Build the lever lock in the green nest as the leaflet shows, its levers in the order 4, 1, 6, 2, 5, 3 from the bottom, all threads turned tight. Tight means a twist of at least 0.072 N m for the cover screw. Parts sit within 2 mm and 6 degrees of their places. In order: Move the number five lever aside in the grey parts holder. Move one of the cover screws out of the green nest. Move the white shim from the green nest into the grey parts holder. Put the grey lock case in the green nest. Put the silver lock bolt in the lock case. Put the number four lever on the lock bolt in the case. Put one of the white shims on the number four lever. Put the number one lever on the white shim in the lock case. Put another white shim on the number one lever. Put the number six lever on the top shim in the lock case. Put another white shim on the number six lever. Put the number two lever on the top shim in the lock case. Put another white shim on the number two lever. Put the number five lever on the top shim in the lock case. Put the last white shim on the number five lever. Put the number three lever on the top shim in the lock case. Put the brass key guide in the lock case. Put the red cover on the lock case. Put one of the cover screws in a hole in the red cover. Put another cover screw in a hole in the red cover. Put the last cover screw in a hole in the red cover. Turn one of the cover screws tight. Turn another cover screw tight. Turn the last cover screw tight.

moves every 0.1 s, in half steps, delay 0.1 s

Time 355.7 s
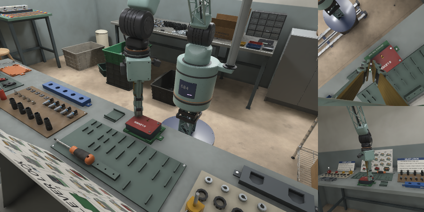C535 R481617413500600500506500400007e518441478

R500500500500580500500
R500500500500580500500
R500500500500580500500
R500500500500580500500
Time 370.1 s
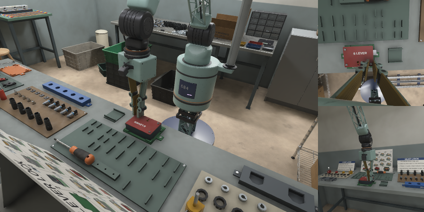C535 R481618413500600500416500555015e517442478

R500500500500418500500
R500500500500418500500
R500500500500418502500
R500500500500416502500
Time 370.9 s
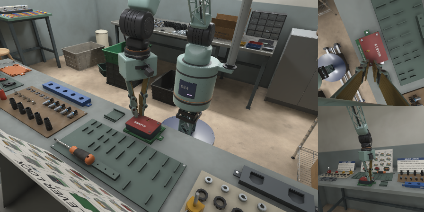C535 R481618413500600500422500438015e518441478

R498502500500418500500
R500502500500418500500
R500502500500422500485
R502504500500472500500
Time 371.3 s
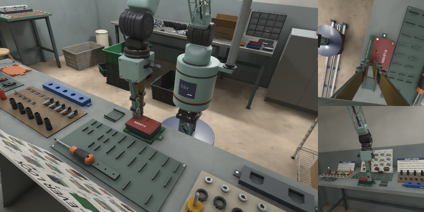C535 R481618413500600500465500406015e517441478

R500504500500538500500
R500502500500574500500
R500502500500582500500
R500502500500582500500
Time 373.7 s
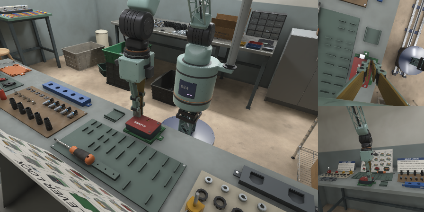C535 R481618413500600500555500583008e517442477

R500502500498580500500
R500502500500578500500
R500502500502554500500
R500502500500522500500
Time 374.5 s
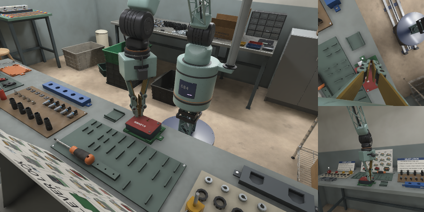C535 R481618413500600500591500542007e518442478

R500502500500528500500
R500502500500556500500
R500502500500568500500
R500502498500570500500
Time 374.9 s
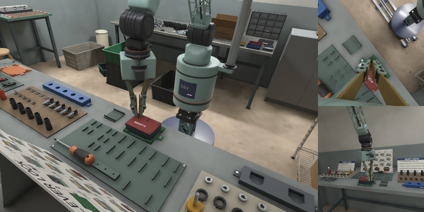C535 R481618413500600500599500517008e518442478

R500502498500570500500
R500502500500564500500
R500502500498542500500
hold
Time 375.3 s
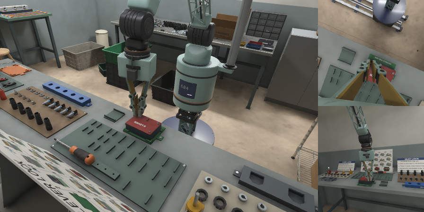C535 R481618413500600500595500469008e518442477

hold
hold
hold
R500502500500500500510
hold
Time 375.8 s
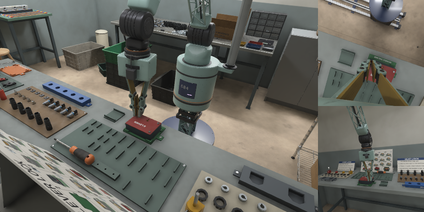C535 R481618413500600500594500466007e517441478

hold
hold
hold
hold
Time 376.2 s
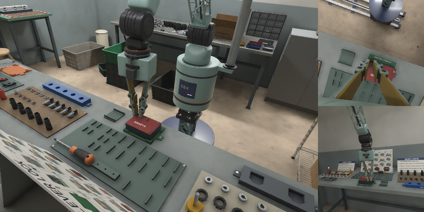C535 R481618413500600500594500466017e518441478

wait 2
R500484500500494500500
R500464498500488500540
R503442494500482500540
R507434489502476500540
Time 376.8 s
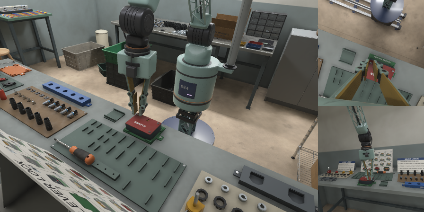C535 R481614413500600499595500470018e519440480

R512424479502468500540
R513422471500464500540
R510438475500470498540
R508462483502480498531
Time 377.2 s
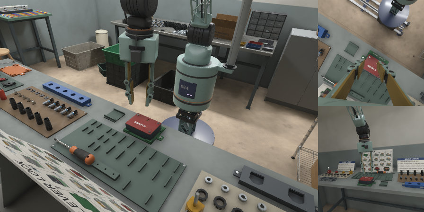C535 R483596408499600499600501494066e526433487

R505486490
R502496496
hold
hold
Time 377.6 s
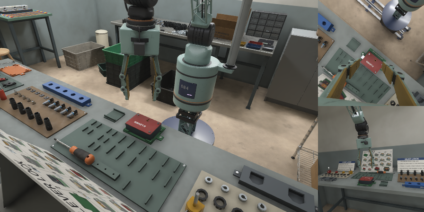C535 R484593406500600500600500500090e526433487

hold
hold
hold
hold
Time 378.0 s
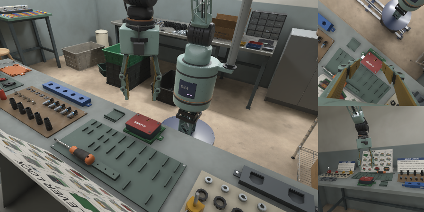C535 R484593406500600500600500500090e526433487

hold
hold
hold
hold
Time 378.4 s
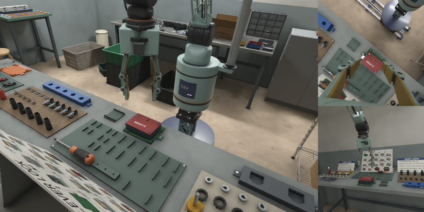C535 R484593406500600500600500500090e526433487

done
